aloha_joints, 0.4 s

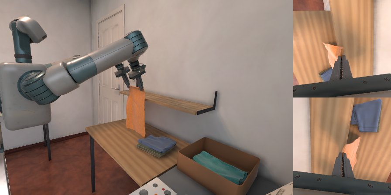R joints 124 25 -116 90 98 -65 -22, 749 -132 418, 45 3 -89, -89 12 -44, 3. L joints 110 21 -96 80 91 -74 -38, 772 53 419, 42 -15 -89, 89 -12 44, 3. Torso joints 684. Base. Camera -67 -921 564, 73 66 -19, 67 -74 4
[1.924, 0.365, -1.679, 1.398, 1.589, -1.289, -0.667, 0.02, 2.157, 0.445, -2.028, 1.566, 1.705, -1.141, -0.382, 0.02, 0.684, 0.000, 0.000, 0.000]

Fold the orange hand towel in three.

[1.924, 0.366, -1.679, 1.400, 1.587, -1.288, -0.665, 0.03, 2.157, 0.445, -2.028, 1.567, 1.703, -1.140, -0.380, 0.03, 0.684, 0.000, 0.000, 0.001]
